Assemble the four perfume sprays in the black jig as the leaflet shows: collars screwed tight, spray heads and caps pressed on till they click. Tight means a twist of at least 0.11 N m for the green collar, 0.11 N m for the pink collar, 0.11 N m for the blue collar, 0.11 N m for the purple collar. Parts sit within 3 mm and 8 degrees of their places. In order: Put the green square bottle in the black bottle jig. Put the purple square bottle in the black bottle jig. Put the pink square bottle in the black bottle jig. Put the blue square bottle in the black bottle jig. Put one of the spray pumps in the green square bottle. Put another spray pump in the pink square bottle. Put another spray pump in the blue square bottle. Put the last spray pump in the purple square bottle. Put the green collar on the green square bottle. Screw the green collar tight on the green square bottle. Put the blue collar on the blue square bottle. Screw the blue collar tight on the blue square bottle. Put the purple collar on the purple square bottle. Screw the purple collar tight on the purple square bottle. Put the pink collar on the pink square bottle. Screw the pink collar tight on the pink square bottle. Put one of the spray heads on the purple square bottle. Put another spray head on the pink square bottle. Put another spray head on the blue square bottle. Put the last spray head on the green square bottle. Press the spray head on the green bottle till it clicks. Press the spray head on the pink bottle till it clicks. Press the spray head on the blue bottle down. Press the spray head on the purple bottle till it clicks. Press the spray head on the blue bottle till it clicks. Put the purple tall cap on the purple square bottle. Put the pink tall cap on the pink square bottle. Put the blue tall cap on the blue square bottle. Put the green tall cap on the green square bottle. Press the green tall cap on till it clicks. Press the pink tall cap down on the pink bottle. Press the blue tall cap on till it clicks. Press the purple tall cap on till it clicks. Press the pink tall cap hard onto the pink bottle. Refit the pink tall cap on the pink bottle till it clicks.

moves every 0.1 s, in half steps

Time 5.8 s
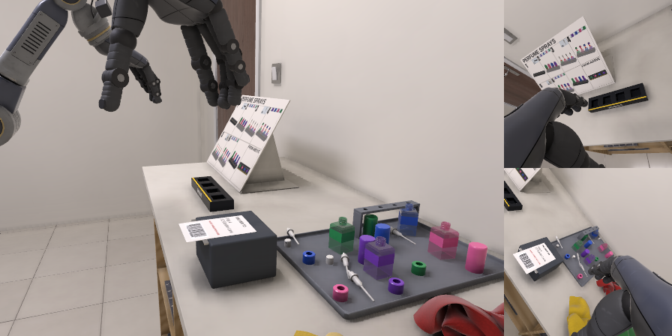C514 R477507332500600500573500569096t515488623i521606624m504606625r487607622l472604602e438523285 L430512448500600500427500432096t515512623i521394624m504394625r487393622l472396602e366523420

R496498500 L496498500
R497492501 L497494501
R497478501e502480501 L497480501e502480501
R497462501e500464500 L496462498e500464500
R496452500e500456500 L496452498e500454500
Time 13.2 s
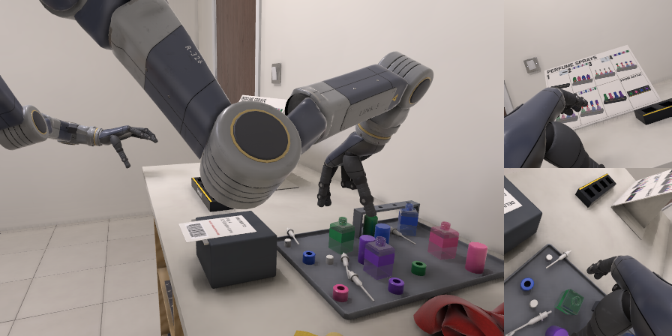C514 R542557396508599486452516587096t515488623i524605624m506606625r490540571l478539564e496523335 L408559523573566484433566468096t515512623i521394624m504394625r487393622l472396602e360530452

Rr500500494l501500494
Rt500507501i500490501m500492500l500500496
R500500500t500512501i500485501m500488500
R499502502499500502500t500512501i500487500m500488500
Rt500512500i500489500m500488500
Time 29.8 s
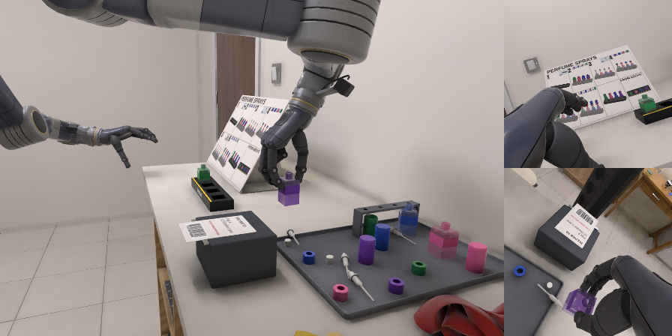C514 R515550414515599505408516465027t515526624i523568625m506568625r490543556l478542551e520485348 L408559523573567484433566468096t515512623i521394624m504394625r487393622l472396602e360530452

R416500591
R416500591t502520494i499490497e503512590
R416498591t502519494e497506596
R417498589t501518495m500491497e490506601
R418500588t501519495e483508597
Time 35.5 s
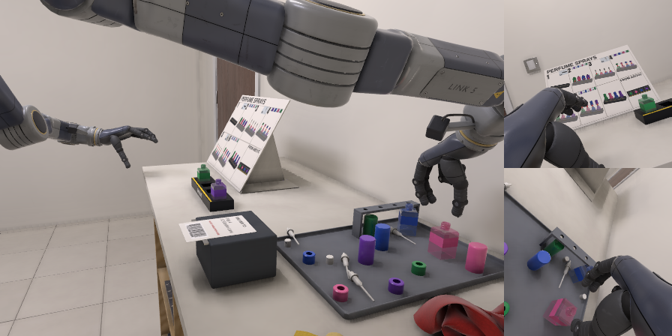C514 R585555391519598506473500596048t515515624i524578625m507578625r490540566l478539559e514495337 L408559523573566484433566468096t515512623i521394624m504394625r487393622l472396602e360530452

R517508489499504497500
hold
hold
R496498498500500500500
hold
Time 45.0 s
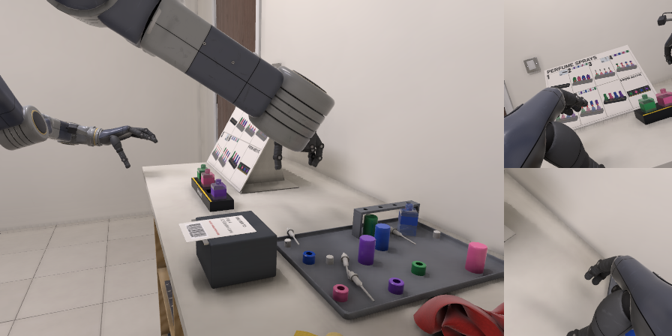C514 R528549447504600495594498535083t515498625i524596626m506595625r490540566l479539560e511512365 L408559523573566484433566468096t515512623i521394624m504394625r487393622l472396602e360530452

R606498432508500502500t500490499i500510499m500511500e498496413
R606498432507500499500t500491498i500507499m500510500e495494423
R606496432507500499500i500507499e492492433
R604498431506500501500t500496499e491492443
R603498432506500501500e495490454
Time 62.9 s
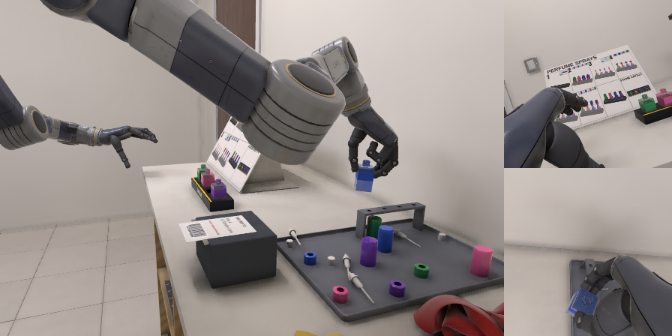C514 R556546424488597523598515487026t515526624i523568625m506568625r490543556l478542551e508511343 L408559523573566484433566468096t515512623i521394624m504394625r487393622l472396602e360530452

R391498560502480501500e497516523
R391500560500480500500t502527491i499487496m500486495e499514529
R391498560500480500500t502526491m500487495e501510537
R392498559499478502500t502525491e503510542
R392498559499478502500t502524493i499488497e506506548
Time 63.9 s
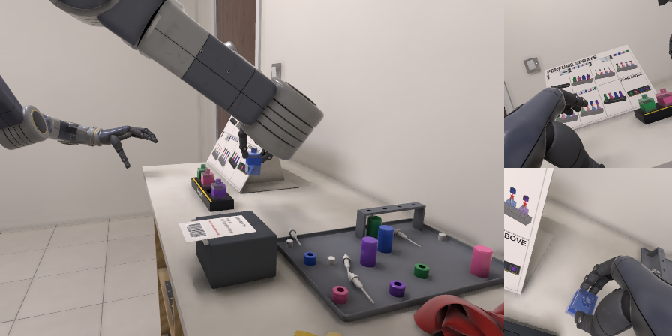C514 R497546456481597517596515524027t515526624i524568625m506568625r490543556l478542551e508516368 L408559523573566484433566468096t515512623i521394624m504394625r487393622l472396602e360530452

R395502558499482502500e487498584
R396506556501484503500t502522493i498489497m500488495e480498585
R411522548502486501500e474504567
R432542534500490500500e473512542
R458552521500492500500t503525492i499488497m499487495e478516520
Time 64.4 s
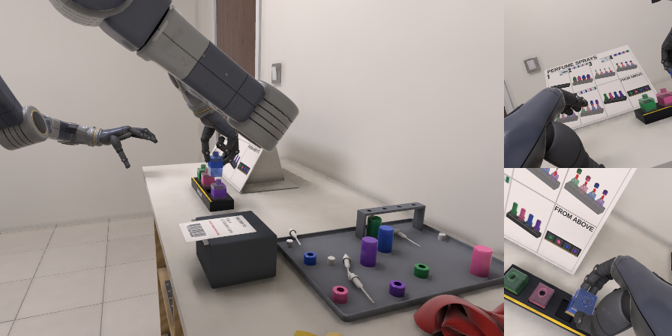C514 R474553469479597514592515536027t515526624i523568625m507568625r490543556l478542551e502517387 L408559523573566484433566468096t515512623i521394624m504394625r487393622l472396602e360530452

R480552508t503526492e486518501
R493536501502498501500
hold
R501500498t502524492
Rt502523493m500488496
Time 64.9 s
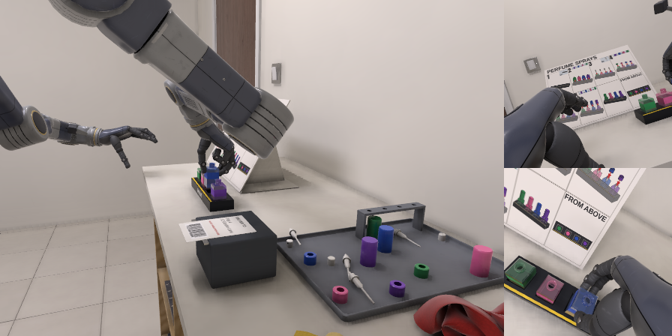C514 R472560470478597514591515538026t515526624i524568625m506568625r490543556l478542551e500519387 L408559523573566484433566468096t515512623i521394624m504394625r487393622l472396602e360531452

Rt502522493i499489497
hold
Rt502521494m499489496
R502498496t502520494i498490497
hold
Rt502519494
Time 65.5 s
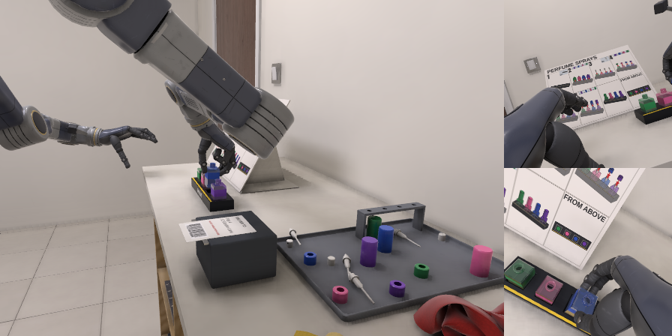C514 R473559470478597514591515538027t515526624i523568625m506568625r490543556l478542551e500519386 L408559523573566484433566468096t515512623i521394624m504394625r487393622l472396602e360531452

Rt502520494
Rt502522493i499489497m500488495
R501500498t502524493i499488497m500487495
R501502498503498506500t502524492
R502502496505498512500m499487495
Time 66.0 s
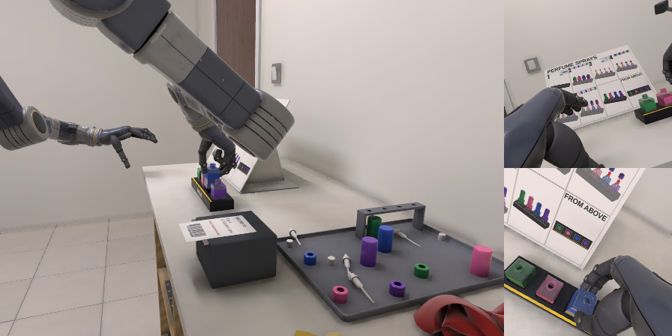C514 R473560470475596515590518539027t515526624i524568625m507568625r490543556l478542551e500520385 L408559523573566484433566467096t515512623i521394624m504394625r487393622l472396602e360531452

R502506496504500509500
R501512498
R501516498t502523493m499488495
R499516497
R499516497
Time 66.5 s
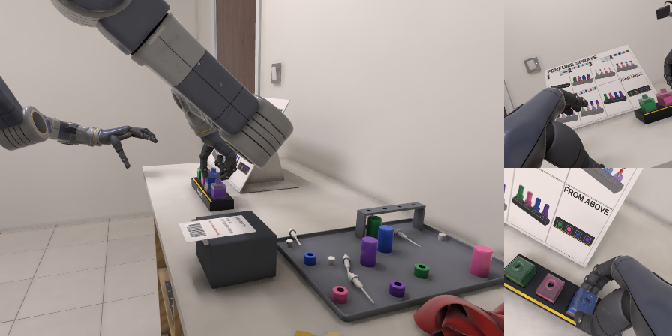C514 R473563470472595516590520539026t515526624i524568625m506568625r490543556l478542551e500522382 L408559523573566484433566468096t515512623i521394624m504394625r487393622l472396602e360531452

R499518497
R497522496
R495524497e498502499
R495518497t501525492i498486496m500488496
R493518496t500526491m500487495
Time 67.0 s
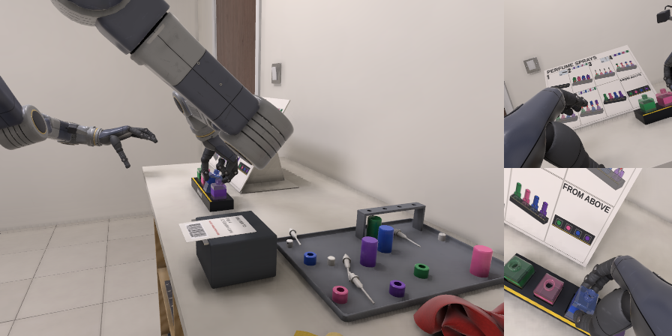C514 R474565470472595517590519539026t517527624i524569625m506567625r490543556l478542551e499522381 L408559523573566484433566468096t515512623i521394624m504394625r487393622l472396602e360530452

Rt500527490i498485495m500486495
Rt502528490
Rt502529489i498483495m499484494
Rt502531488i498482495m499483493
R491512495
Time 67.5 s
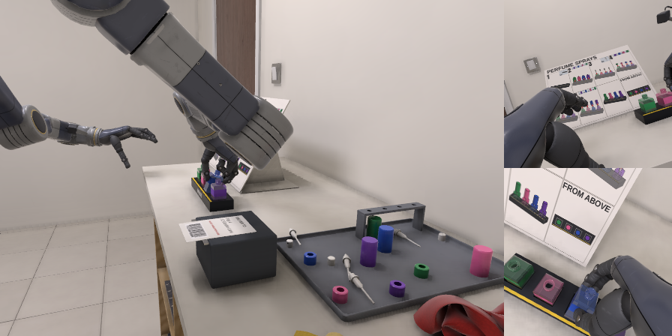C514 R474566470472595517590520538026t518528623i523570625m506568625r490543556l478542551e499523381 L408559523573566484433566468096t515512623i521394624m504394625r487393622l472396602e360530452

R493502496
R495492497t500529489
R496486498
R499482497502500496500t500528490i499484495m500485494
R497486496507500486500t501526491i499486496m500486495
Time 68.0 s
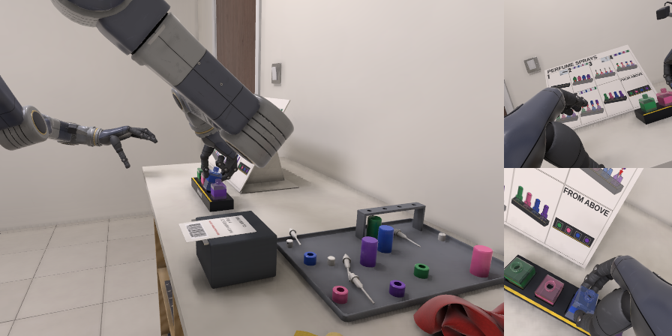C514 R474563470474595517591517539026t516527624i524569625m507568625r490543556l478542551e500522382 L408559523573566484433566467096t515512623i521394624m504394625r487393622l472396602e360530452

R494492495511500474500t501523493i499488497m499488496
R489494494514500469500t502522493i499490497m499489496e499498511
R489496494514500469500t502520494i499490498e497496514
R491496495512500468500t502519495i499491498m500490497
R491496495512500473500t502520494
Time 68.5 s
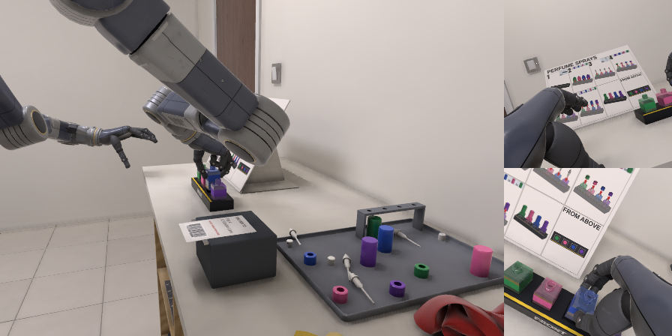C514 R472562470502596529591487539027t516526624i524568625m506568625r490543556l478542551e499522385 L408559523573566484433566468096t515512623i521394624m504394625r487393622l472396602e360530452

R494498495508500484500t502521493i499490497
hold
hold
R501498498499498502500t502524492i498489497m499488495
R504498500497496510500t502525492i498488497m499487495
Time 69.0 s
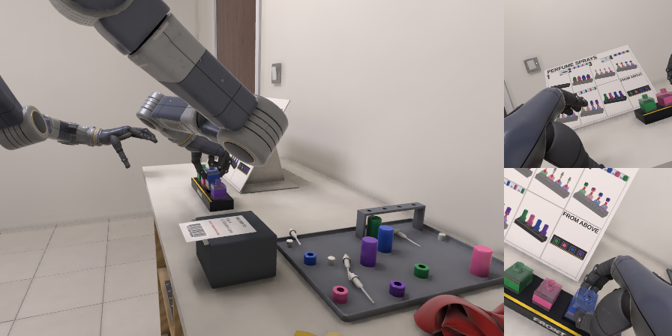C514 R472562470505595531590482539026t516527624i524569625m506568625r490543556l478542551e498522385 L408559523573566484433566468096t515512623i521394624m504394625r487393622l472396602e360530452

R508498502494494515500t503526491
R507500499
R502504496500498504500
R499510497
R499514497t502525492
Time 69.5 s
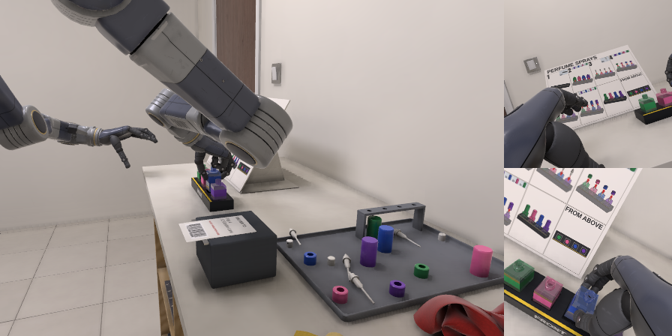C514 R473563470497596529590490542026t517527624i523569625m506567625r490543556l478542551e499522382 L408559523573566484433566468096t515512623i521394624m504394625r487393622l472396602e360530452

R499518497
R499518497t501524492i499488497m500489496e501500503
R501516498e501498503
R501512498t501523493i499489497
R501508498
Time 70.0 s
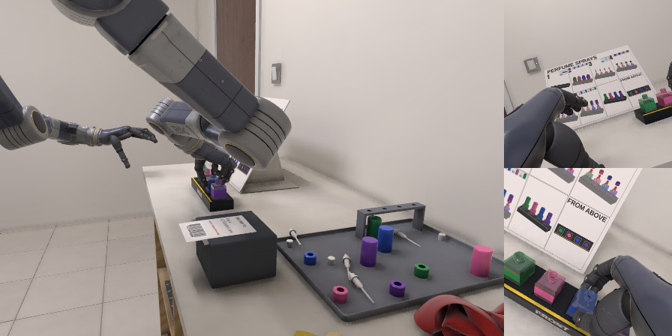C514 R473568470497596529590490542026t517526624i523569625m506567625r490543556l478542551e499523382 L408559523573566484433566468096t515512623i521394624m504394625r487393622l472396602e360530452

R501504498t501522493m500490496
R501502498i499490497
Ri499490498
Rt500524492
hold
Rt500519495i499492498m499492498
Rt500506498i500497499m500497499
R501500498t500499500i500501500m500501500
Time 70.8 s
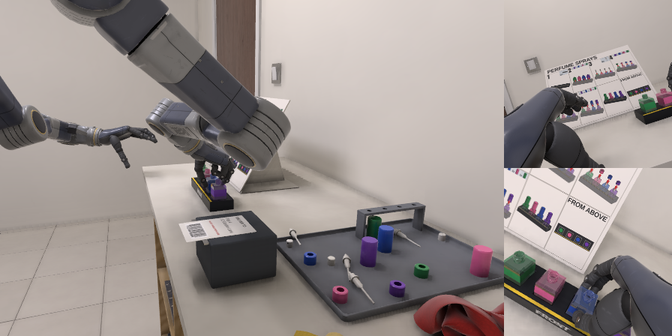C514 R473568470497596529590490542027t517526624i524569625m506567625r490543556l478542551e499523381 L408559523573566484433566468096t515512623i521394624m504394625r487393622l472396602e360530452

R501498498t500498500i500502500m500502500
R500494496i500501500m500501500
R505474482498504499500t500499500i500502500m500502500
R514454465498510499500t500496500i500505500m500504500
R527446440496522500500t499494500i500506500m500506500r500499502l500499501
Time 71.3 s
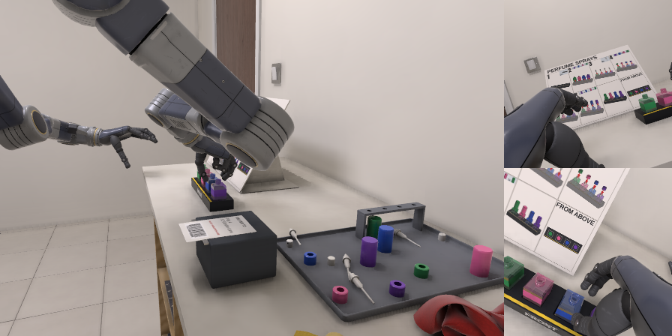C514 R475563466499596528591490539034t518522624i524572625m506570625r490543556l478542551e500523380 L408559523573566484433566467096t515512623i521394624m504394625r487393622l472396602e360530452

R538448419493534501500t498497500i500502500m500503500r500498506l501498505e510500473
R546456404493544501500t498500500i500499500r500499504l500498504e504502471
R549464404491548500500t498504500i500496500m500497500r500498508l501498507e500508470
R536476427493540501500t500509499r500499505e497508480
R521486457495526502500t500502500r500499504e534460509
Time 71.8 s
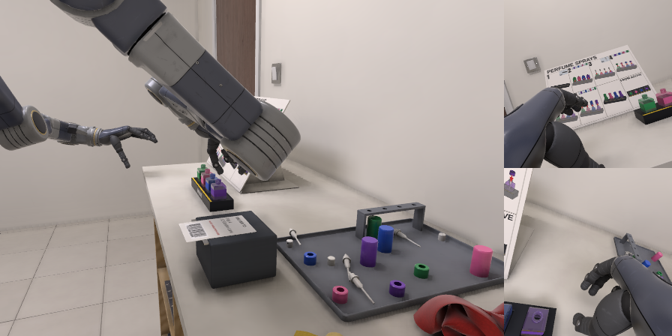C514 R486552443507598521600493502032t516524624i524572625m506571625r490540565l479539559e501524371 L408559523573566484433566468096t515512623i521394624m504394625r487393622l472396602e360531452

R515490467495520502500t500509498i500495499m500496499r500501500e567406531
R518492466495520502500t499498501i500499500m500500501r500500501e563400531
R519490465495520502500i500501500m500501501e542422520
R516490465496520503500t500495501e531432514
R522488453496528503500t500502500i500499500m500499500e530426507
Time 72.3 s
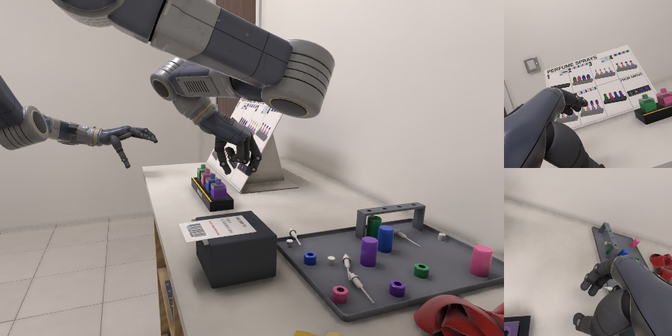C514 R491550434509598516598494484033t515523625i524571625m506571626r490540566l479539559e514502377 L408559523573566484433566468096t515512623i521394624m504394625r487393622l472396602e360530452

R537486425493546505500t501508499i500496500m500496499r500500498l500500499e533414488
R552486401490560506500t500504500m500495500r500500499l500500501e530420459
R557488392491564509500t500503500i500499500m500498500l500500501e522438432
R557492392493564510500t501513497i499494499m500493498r500500499l500501499e517444416
R557498392493562510500t500503499i500499500m500498499r500500501l501500500e510430417
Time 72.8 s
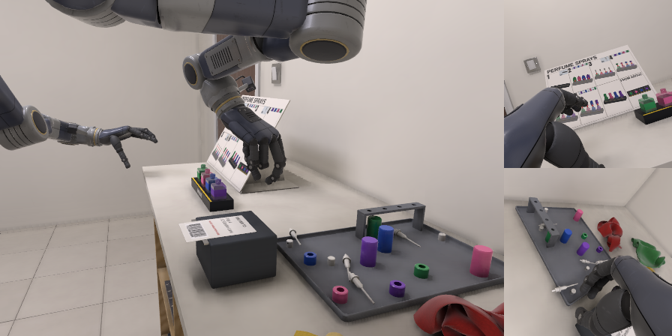C514 R506547407508600505575497434014t516535623i523565625m506564624r490540565l478539559e521483363 L408559523573566484433566468096t515512623i521394624m504394625r487393622l472396602e360530452

R557498392494560511500t500496501i500499501m500500501e502416415
R556498394497554510500t499492502i501501501l500500501e489434406
R551498398497546510500m500502501e479466398
R545500411498536508500e475482414
R536504427498526504500
